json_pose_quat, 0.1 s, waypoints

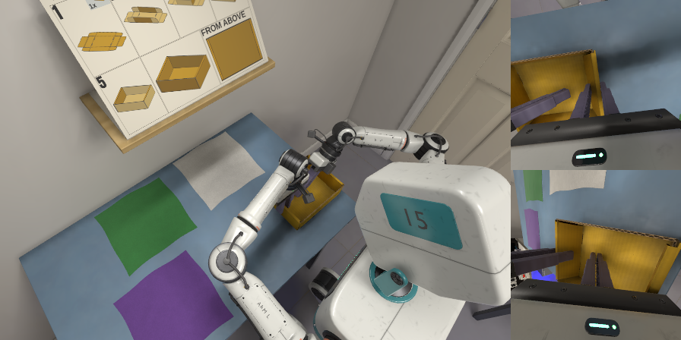R 415 -168 19, 6 65 -76, -7 -75 -65, 4. L 411 -78 44, 0 0 -100, 10 100 0, 23. Base. Camera 183 332 969, 36 -41 -84, -73 -69 2
{"right": {"position": [0.415, -0.168, 0.019], "rotation": [0.347, -0.936, 0.046, -0.016], "gripper": 0.004}, "left": {"position": [0.411, -0.078, 0.044], "rotation": [0.001, 0.048, 0.999, 0.001], "gripper": 0.023}, "base": [0.000, 0.000, 0.000]}

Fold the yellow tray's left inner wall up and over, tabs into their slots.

{"right": {"position": [0.415, -0.170, 0.011], "rotation": [0.335, -0.941, 0.047, -0.015], "gripper": 0.008}, "left": {"position": [0.411, -0.075, 0.036], "rotation": [0.001, 0.046, 0.999, -0.005], "gripper": 0.019}, "base": [-0.001, 0.000, 0.000]}
